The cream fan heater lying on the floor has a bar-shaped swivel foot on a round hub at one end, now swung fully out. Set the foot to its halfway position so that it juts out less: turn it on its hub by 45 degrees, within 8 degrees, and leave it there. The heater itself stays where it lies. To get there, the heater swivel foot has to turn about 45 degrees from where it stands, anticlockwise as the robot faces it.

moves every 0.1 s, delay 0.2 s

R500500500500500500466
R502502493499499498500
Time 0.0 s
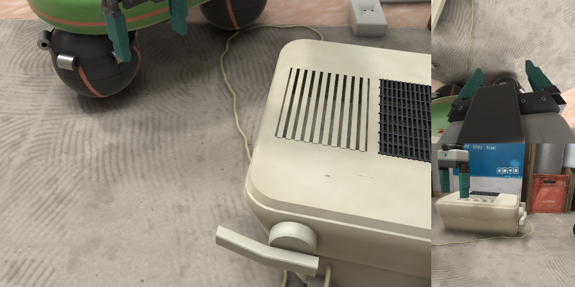C546 R476599402500600500425500434094e509541479

R505505482497497496500
R509509468494495493500
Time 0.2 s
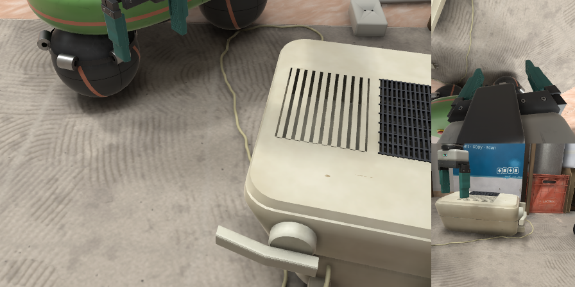C546 R476599401501600499425500433091e509542479

R513513455491493489500
R515515448490491487500
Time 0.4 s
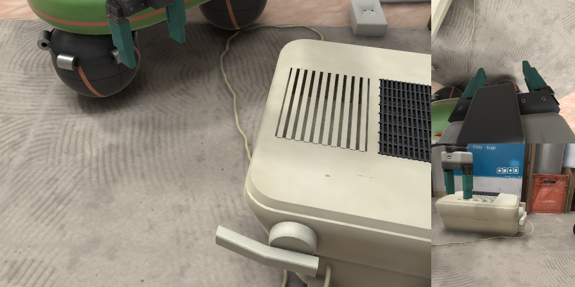C546 R478601395506600496428501431073e508543475

R515515446490491487500
R515515445490491487500
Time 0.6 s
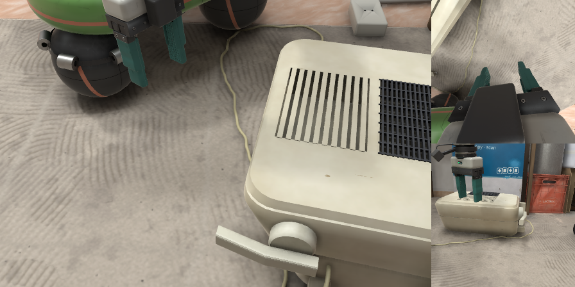C546 R481604384515598490432503426060e508545467

R515515446489491487500
R516514446489491487500
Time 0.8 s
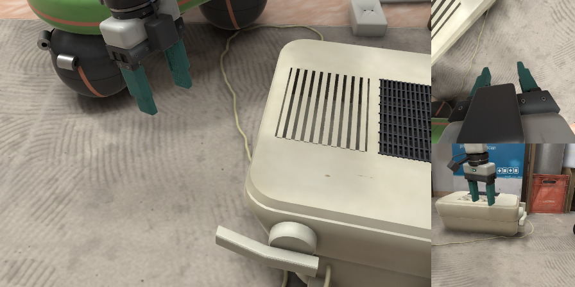C546 R484607373525595484438504422060e507547458

R515514447489491487500
R514513451490492488500
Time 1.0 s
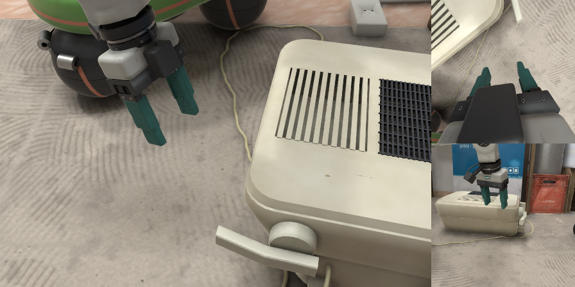C546 R487611361536591479444503418060e507548448

R512511458492494490500
R509508468494495493500
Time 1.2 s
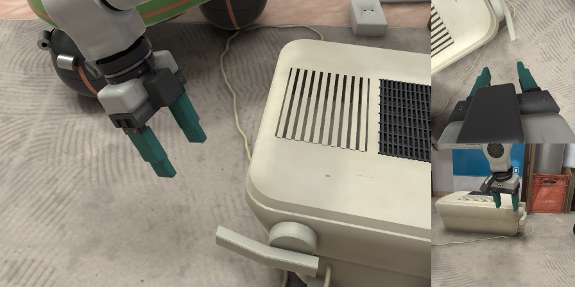C546 R490614351545586475449502414060e506547437

R506505476495496495500
R503503486497498497500
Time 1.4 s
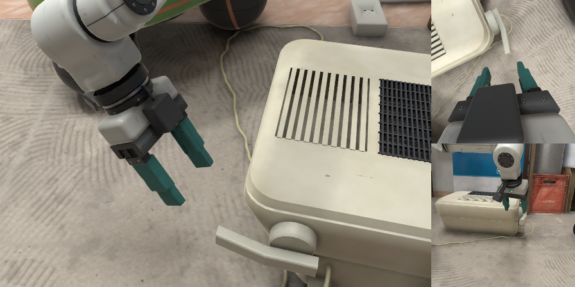C546 R493615343551582473453501412060e506546429

hold
hold
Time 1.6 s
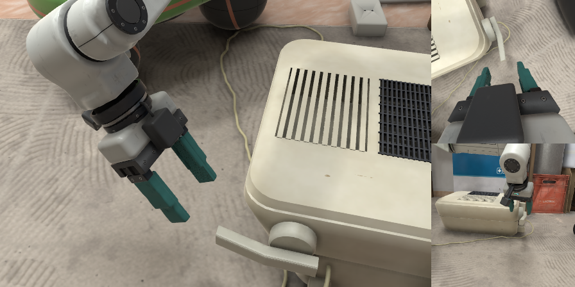C546 R493616340554579472454500411060e506546425

R500500501500500500500
hold
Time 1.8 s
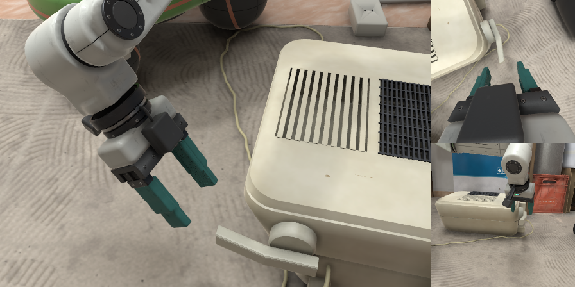C546 R493616340554579472454500411060e506546425

R501501500500500500480
R503506499
R506513499
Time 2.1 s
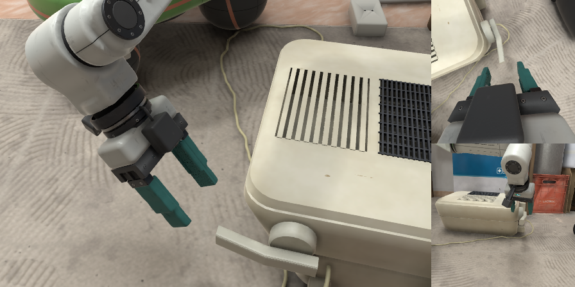C546 R493616340554579472454500411060e506546425

R510521498
R513525496
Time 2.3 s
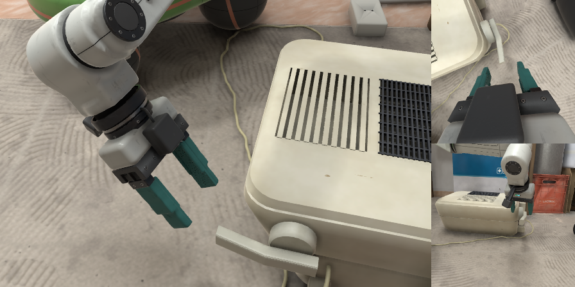C546 R494618340554579472454500411055e506545425

R515527494
R515525494
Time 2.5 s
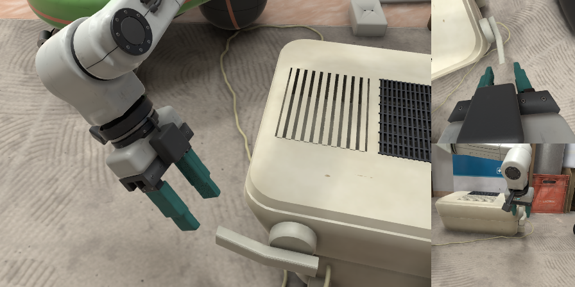C546 R497623339554579472454500411040e506545423

R513520495
R509514496
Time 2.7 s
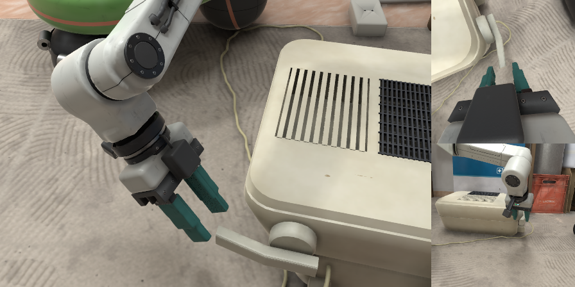C546 R500629338554579472454500411040e506544420

R505507498
hold
